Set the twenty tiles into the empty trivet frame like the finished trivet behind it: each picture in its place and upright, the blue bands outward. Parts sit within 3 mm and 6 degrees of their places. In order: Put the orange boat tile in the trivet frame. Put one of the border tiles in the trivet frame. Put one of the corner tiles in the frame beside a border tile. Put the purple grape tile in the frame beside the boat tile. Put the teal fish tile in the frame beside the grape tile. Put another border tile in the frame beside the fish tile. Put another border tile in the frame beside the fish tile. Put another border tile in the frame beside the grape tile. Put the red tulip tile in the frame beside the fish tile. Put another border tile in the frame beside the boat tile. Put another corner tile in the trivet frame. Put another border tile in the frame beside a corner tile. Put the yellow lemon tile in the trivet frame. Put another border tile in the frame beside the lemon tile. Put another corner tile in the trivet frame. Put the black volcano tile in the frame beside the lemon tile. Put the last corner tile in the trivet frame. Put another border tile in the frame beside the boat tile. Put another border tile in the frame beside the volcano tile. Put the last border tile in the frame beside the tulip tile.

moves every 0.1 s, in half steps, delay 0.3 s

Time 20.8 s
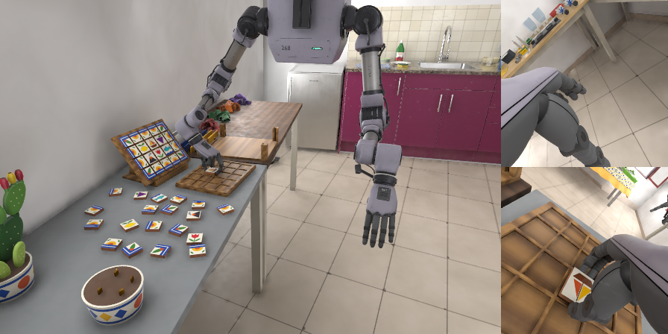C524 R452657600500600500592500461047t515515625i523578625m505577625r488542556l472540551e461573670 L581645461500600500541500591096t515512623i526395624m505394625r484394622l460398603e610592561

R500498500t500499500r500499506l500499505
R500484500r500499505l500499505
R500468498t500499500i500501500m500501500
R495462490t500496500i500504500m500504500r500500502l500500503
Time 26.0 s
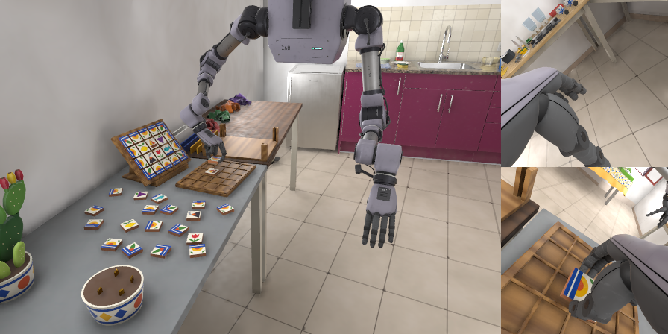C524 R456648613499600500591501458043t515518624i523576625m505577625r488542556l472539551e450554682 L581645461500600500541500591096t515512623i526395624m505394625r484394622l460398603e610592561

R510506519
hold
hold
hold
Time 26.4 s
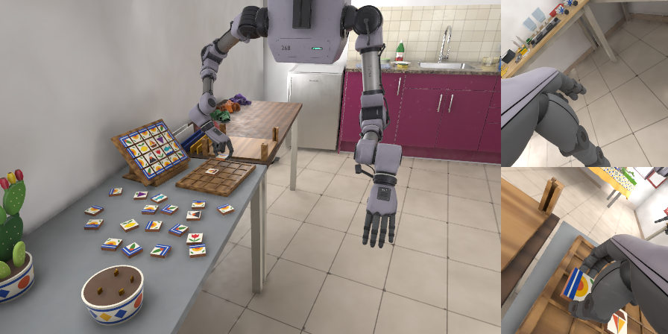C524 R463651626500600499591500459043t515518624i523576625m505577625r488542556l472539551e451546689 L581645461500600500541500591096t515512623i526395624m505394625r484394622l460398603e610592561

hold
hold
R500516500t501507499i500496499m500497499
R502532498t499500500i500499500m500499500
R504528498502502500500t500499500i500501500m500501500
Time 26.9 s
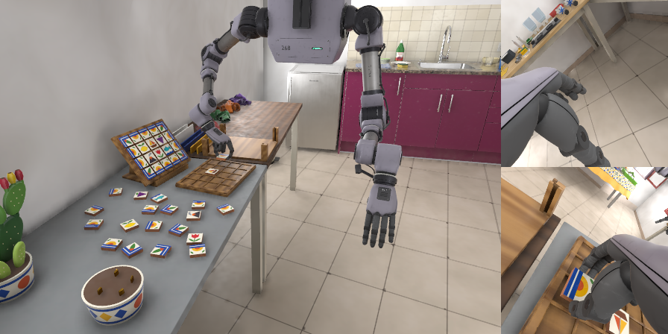C524 R463651626500600500591500459043t515518624i523576625m505577625r488542556l472539551e451546689 L581645461500600500541500591096t515512623i526395624m505394625r484394622l460398603e610592561

R502518500
R498510500500500500500i500501500m500501500
Rt501500500i500501500m500501500
R500500500t500496500i500505500m500504500
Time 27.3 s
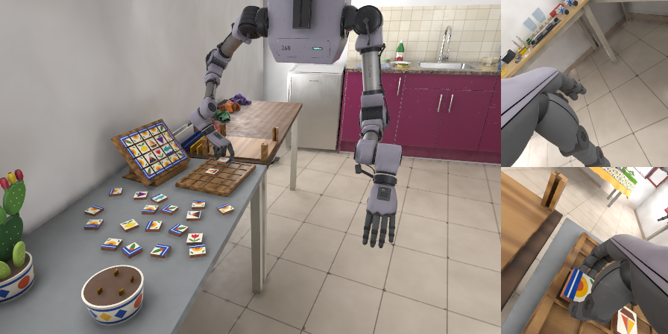C524 R463656626500600500591500458046t514516624i523577625m505577625r488542556l472539551e458553689 L581645461500600500541500591096t515512623i526395624m505394625r484394622l460398603e610592561

Rt500494500m500505500r500499504l500499504
Rr500499505
Rr500499505l500499505
R500498500r500499506l500499505
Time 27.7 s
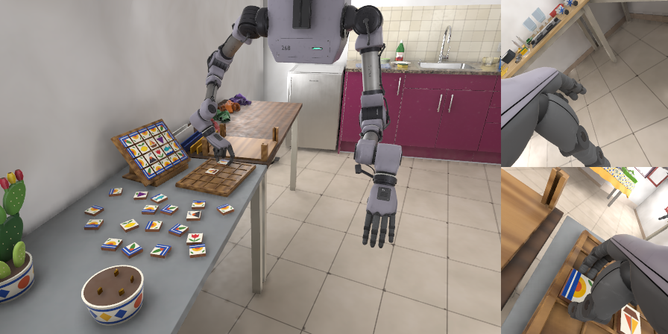C524 R463657626500600500591500458048t515516624i523579625m505579625r488542556l472539551e459555689 L581645461500600500541500591096t515512623i526395624m505394625r484394622l460398603e610592561

R498484500
R498470498t500499500i500502500m500501500
R495466492500504500500t500496500i500504500m500504500r500500502l500500501
R490466477500512500500r500500501l500500501
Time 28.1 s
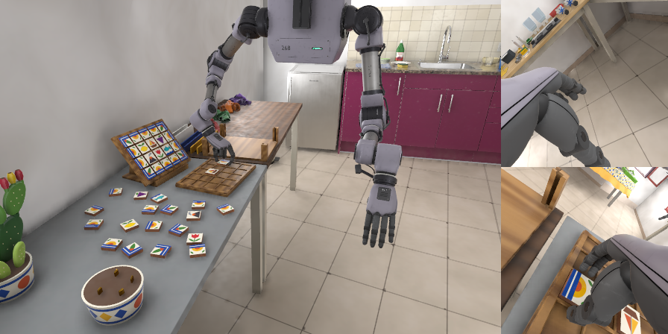C524 R463657626500600500591500458057t515511624i524583625m505583625r489541562l473538556e459554689 L581645461500600500541500591096t515512623i526395624m505394625r484394622l460398603e610592561

R478470450500524500500i500503500
R466476425498534500500
R458486406498544500500
R452496396500550500500
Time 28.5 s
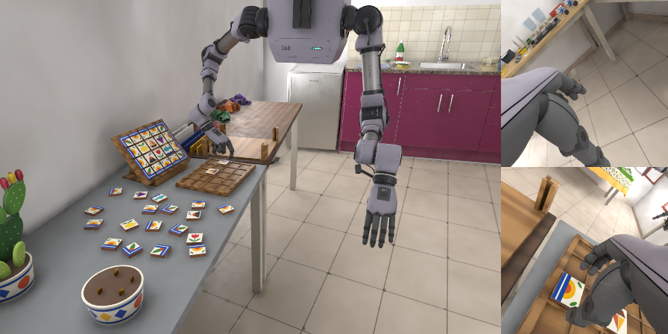C524 R462650623500600500589500454063t514508624i524586625m505586625r489540566l473538559e451546689 L581645461500600500541500591096t515512623i526395624m505394625r484394622l460398603e610592561

R451500390500552500500
R449500387500552502500
R449500391500550502500
R451500392498552502500
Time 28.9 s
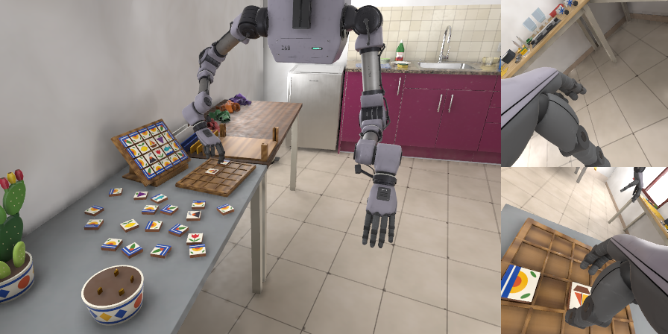C524 R453647604500600500571500429065t514507624i524587625m505587625r489540566l473538560e450552684 L581645461500600500541500591096t515512623i526395624m505394625r484394622l460398603e610592561

R451500388498554502500
R451502390500552502500
R449502389500552502500
R449502389500552502500
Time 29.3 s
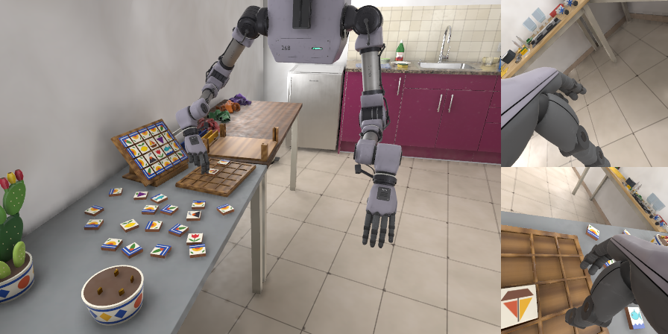C524 R441647580500600500538500408065t514507624i524587625m505587625r489540566l473538560e460572672 L581645461500600500541500591096t515512623i526395624m505394625r484394622l460398603e609592561

R451506388500552502500
R451508390500552502500
R456514400500546502500
R461520412502540502500
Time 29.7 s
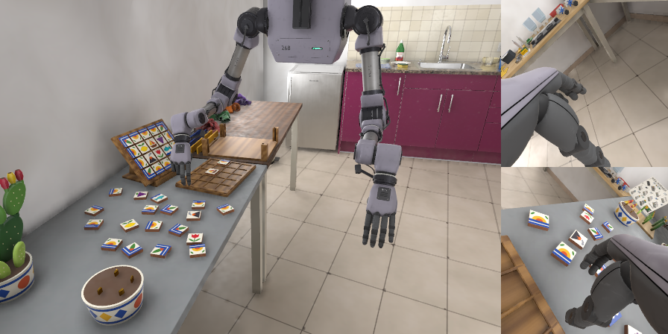C524 R430647556501600500500500400065t514507624i524587625m505587625r489540566l473538560e469587649 L581645461500600500541500591096t515512623i526395624m505394625r484394622l460398603e609592561

R473522436502530504500
R483520458500520504500
R493514483
hold
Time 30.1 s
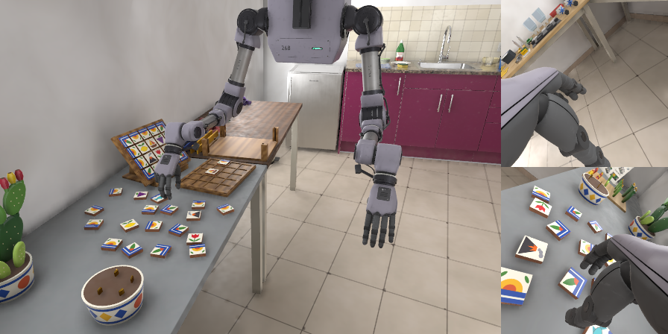C524 R420650534501600500465500406065t514507624i524587625m505587625r489540566l473538560e474591622 L581645461500600500541500591096t515512623i526395624m505394625r484394622l460398603e609592561

R500502500
R502502500500500500500
R502506500t501502500i500498500m500498500
R500530500500502500500i500499500m500499500
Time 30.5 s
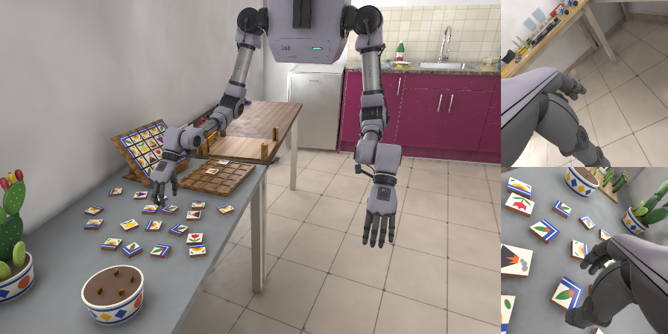C524 R418652529500600500457500410065t514507624i524587625m505587625r489540566l473538560e475590614 L581645461500600500541500591096t515512623i526395624m505394625r484394622l460398603e610592561

R500554500t501507500i500497500m500497500r500500499l500500499
R502548500t500502500r500499500l500499500
R500530500t500502500m500499500r500499500l500500499
R498516500502500500500t500506500i500496500m500496500r500500499
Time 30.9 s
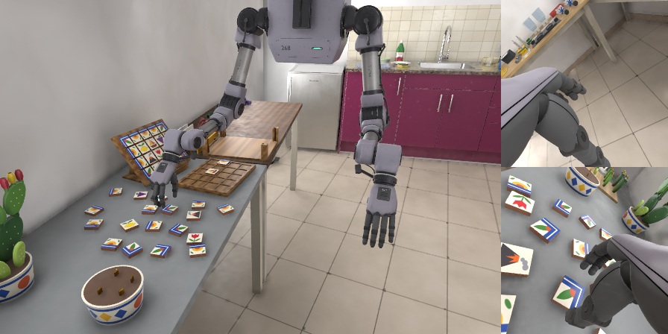C524 R418655529500600500456500410063t515508624i524586625m505586625r489540566l473538560e476590614 L581645461500600500541500591096t515512623i526395624m505394625r484394622l460398603e610592561

Rt500502500i500497500m500497500r500501500l500501500
R500502500500500500500t500505500i499494500m500494500l500500501
Rt500506500i499493500m500492500r500500501
Rt500510500i499490500m500490500
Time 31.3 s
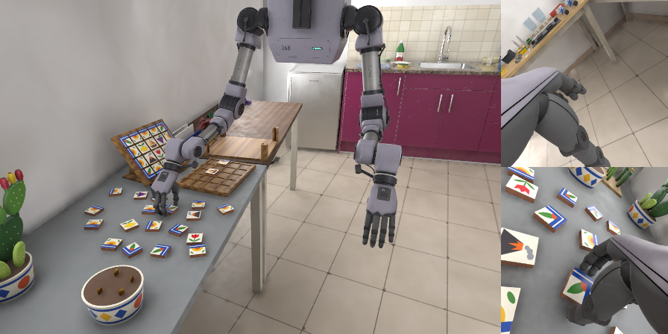C524 R418663529500600500456500410057t515512624i524584625m505584625r489539566l473537559e476590610 L581645461500600500541500591096t515512623i526395624m505394625r484394622l460398603e610592561

Rt500501500i500499500m500499500
R502500502t500505499i500499499m500499499r500500499l500500499
R502486502t500511498i500497499m500497498r500500497l500500497
R500468502t501514497i500494499m500494498
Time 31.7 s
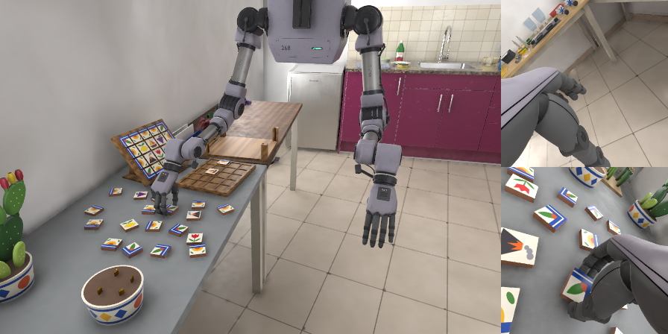C524 R418663528500600500456500410045t515516625i523576626m505577626r489540566l473537560e476590610 L581645461500600500541500591096t515512623i526395624m505394625r484394622l460398603e610592561

R500458506500502500500t501512498r500500497
R505458514500508500500t501513498i499491499m500492499r500500497l500500498
R513452537500518500500t501513498l500500498
R521450562500526500500r500500497l500500498
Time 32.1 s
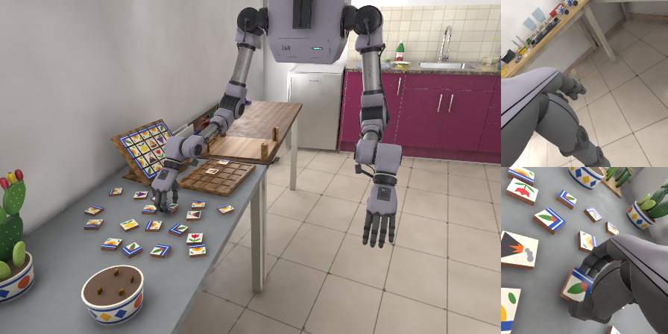C524 R418659529500600500456500410044t515518624i523577625m505577625r489540564l473537557e476590612 L581645461500600500541500591096t515512623i526395624m505394625r484394622l460398603e610592561

R529466591500538500500t501514498r500500497l500500498
R535484611500548498500
R538498620500550498500i499493499r500501497l500501498
R536502619500550500500
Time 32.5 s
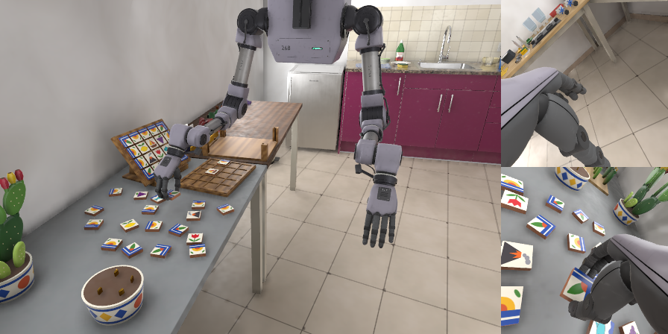C524 R420649537500600500445500416043t515518624i523576625m505576625r489540561l473537555e480592623 L581645461500600500541500591096t515512623i526395624m505394625r484394622l460398603e610592561

R536502619500552500500
R538502618500552500500r500501499l500501498
R538502618502552500500
R538502622502552500500
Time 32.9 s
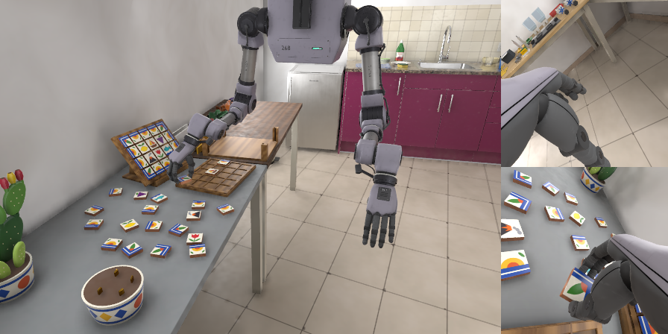C524 R428647562500600500419500442043t515518624i523576625m505576625r488541557l473538553e491592646 L581645461500600500541500591096t515512623i526395624m505394625r484394622l460398603e610592561

R538504620500550500500r500501499l500501499
R538504622500552498500
R538506620502552498500
R536508617502552500500
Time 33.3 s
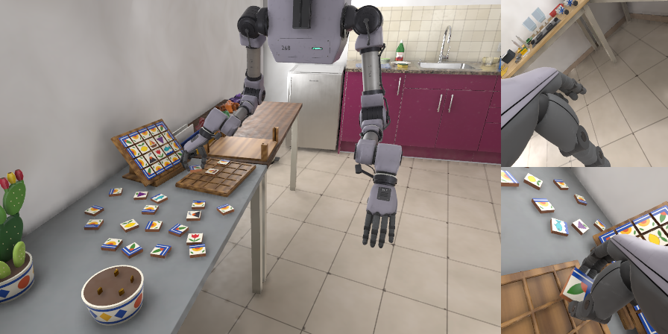C524 R437647588500600500403500478043t515518624i523576625m505576625r488542556l472539551e502587664 L581645461500600500541500591096t515512623i526395624m505394625r484394622l460398603e610592561

R535512609502548500500
R530514595500540500500
R522514572500532500500
R514512545502520500500
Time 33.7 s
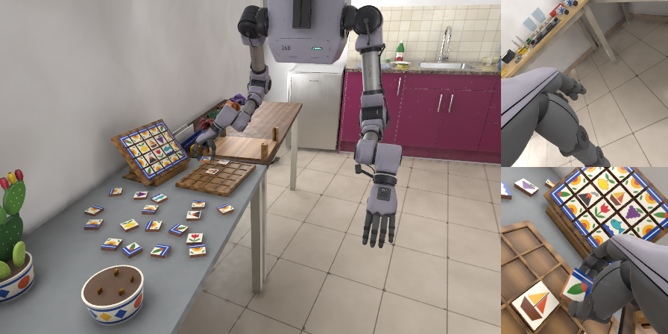C524 R445648614500600500401500517043t515518624i523576625m505576625r488543555l472540550e510578678 L581645461500600500541500591096t515512623i526395624m505394625r484394622l460398603e610592561

R506508523502510498500
hold
hold
R500500498
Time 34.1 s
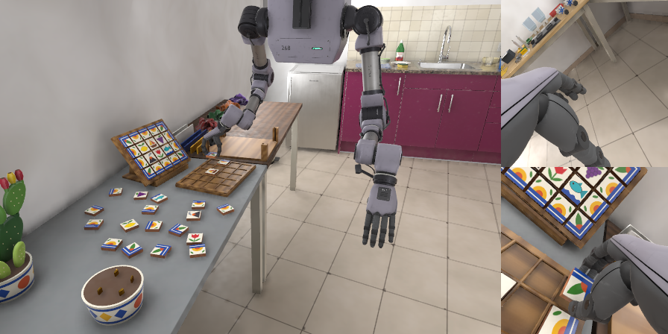C524 R450650630500600500408500540043t515518624i523576625m505576625r488543555l472540550e513571685 L581645461500600500541500591096t515512623i526395624m505394625r484394622l460398603e610592561

hold
hold
R496514500495500490500t501507499i500496500m500497499
R492528499490500479500t501500500i500499500m500499500
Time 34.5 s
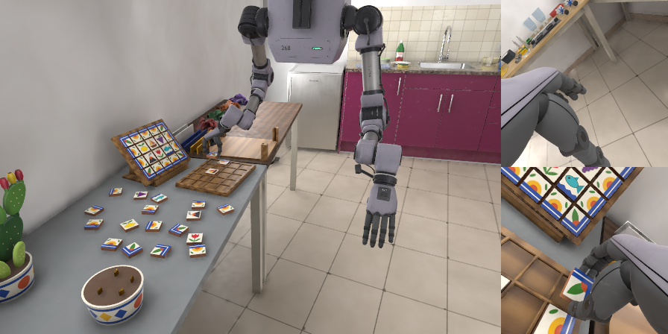C524 R450651631500600500409500541043t515518624i523576625m505576625r488543555l472540550e513571686 L581645461500600500541500591096t515512623i526395624m505394625r484394622l460398603e610592561

R492524499491500485500t500499500i500501500m500501500
R496516498497500494500
R502510498
R500504500t499500500i500501500m500501500
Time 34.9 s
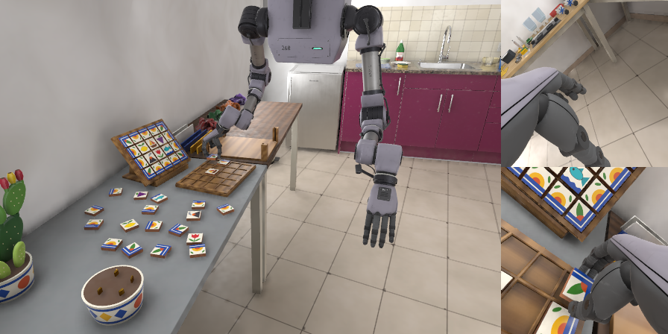C524 R450654631508600496409509541044t515517624i523576625m505576625r488543555l472540550e508571687 L581645461500600500541500591096t515512623i526395624m505394625r484394622l460398603e610592561

Rt500496500i500504500m500504500
Rt500493500i501506500m500506500r500498504l500499504
Rt500495500i500505500m500505500r500497506
Rr500498508l500499504
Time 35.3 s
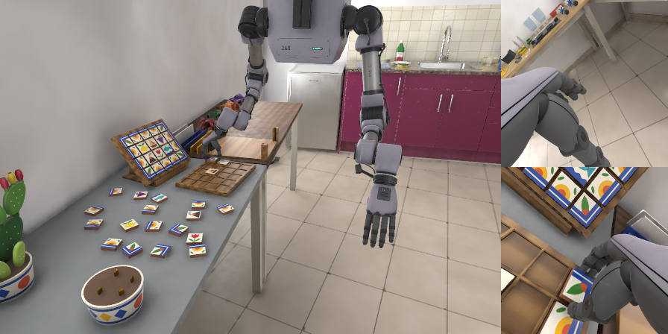C524 R450656631511599495410512541047t515516624i523578625m505578625r488543555l472540550e506571687 L581645461500600500541500591096t515512623i526395624m505394625r484394622l460398603e610592561

R500498500502500502500l500499505
R502486498505500512500r500500505
R502470496510500521500t500499500i500501500m500501500l500499504
R497466488507498515500t500496500i500504500m500504500
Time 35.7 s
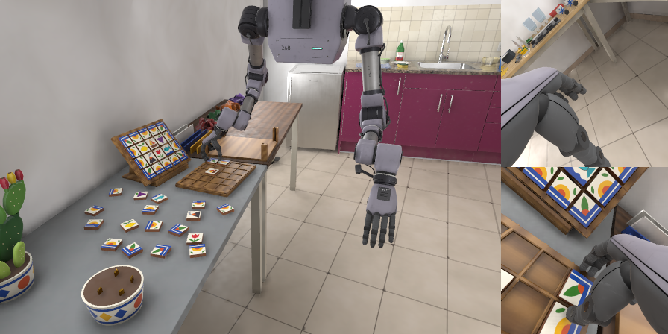C524 R450656631511599495409512541058t515510624i524583625m505583625r489540561l473539554e506571687 L581645461500600500541500591096t515512623i526395624m505394625r484394622l460398603e610592561

R482470476502496506500
R457474456500492502500
R439480433500488500500t500499500
R425488412500484500500
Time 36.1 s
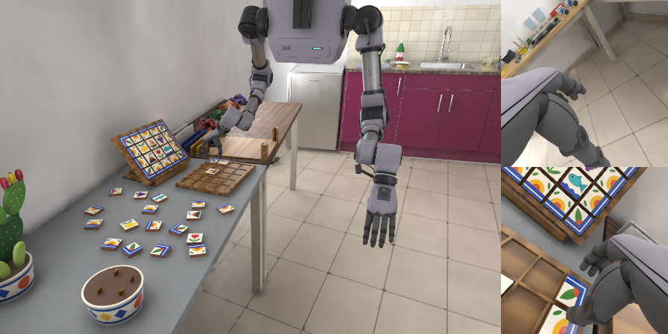C524 R450651630501600500409501541060t515509624i524584625m505584625r489540566l473538559e512572685 L581645461500600500541500591096t515512623i526395624m505394625r484394622l460398603e610592561

R418496405500482500500
R418500405500482500500
R416500403500482500500
R418498405500482500500
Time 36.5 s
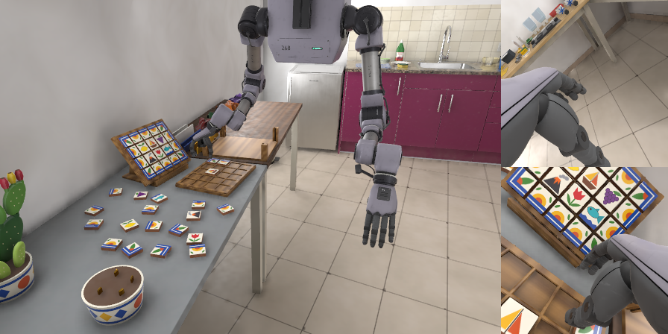C524 R437647616500600500405500532066t515506624i524587625m505587625r489540566l473538559e500579678 L581645461500600500541500591096t515512623i526395624m505394625r484394622l460398603e610592561

R418498405500482502500
R418500405500482502500
R418502403500482500500
R416502403500482500500
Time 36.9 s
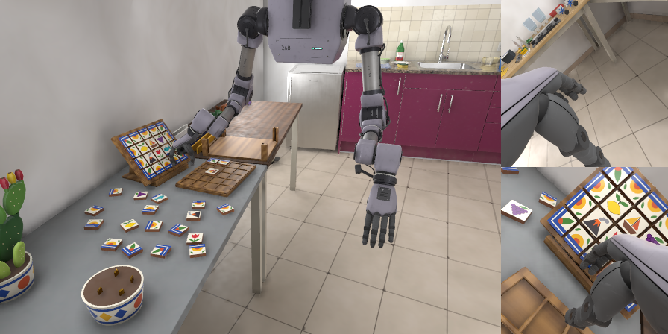C524 R419647595501600500402501519066t515506624i524587625m505587625r489540566l473538559e485587660 L581645461500600500541500591096t515512623i526395624m505394625r484394622l460398603e610592561

R417506407500484502500
R425514414498484502500
R438520425498486500500
R452522444500490500500
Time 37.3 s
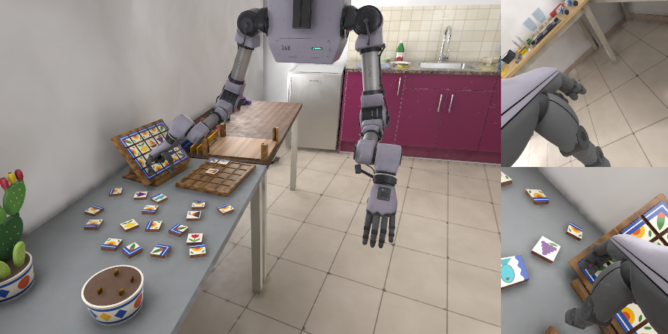C524 R400647574501600501400501505066t515506624i524587625m505587625r489540566l473538559e472590639 L581645461500600500541500591096t515512623i526395624m505394625r484394622l460398603e609592561

R471520463500494502500
R487514483500496502500
hold
hold
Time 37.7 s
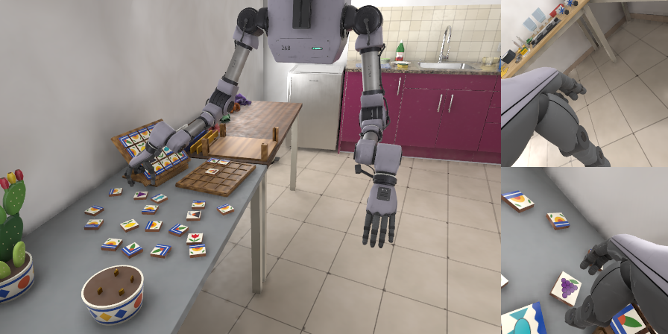C524 R385651557501600500400501495066t515506624i524587625m505587625r489540566l473538559e464587618 L581645461500600500541500591096t515512623i526395624m505394625r484394622l460398603e610592561

hold
R502530500t500502500i500498500m500498500
R500556500498500500500i500499500m500499500
R502550498t501507500i500496500m500497499r500500499l500500499
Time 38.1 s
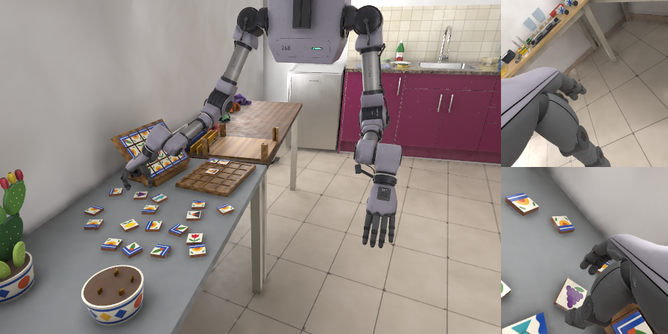C524 R384652555500600501400500494066t515506624i524587625m505587625r489540566l473538559e463586615 L581645461500600500541500591096t515512623i526395624m505394625r484394622l460398603e610592561

R502528500t500502500m500498500r500500501l500500501
R500514500t500505500i499494500m500494500
R498506502t500506500i499493500m500492500r500500501l500500501
R498502500t500509500i499490500m500490500
